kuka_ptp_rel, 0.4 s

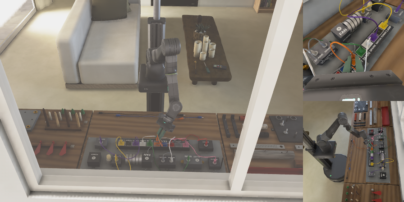R joints -15 60 90 -80 35 130, 688 27 85, 45 -46 -76, -71 -71 0, 11. Torso joints 524. Base. Camera 1991 12 1422, -78 -2 -63, -3 100 0

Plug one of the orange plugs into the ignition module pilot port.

PTP_REL {A1 0.45, A2 1.67, A3 -0.24, A4 -2.39, A5 -0.45, A6 2.42}
GRIP(0.0)
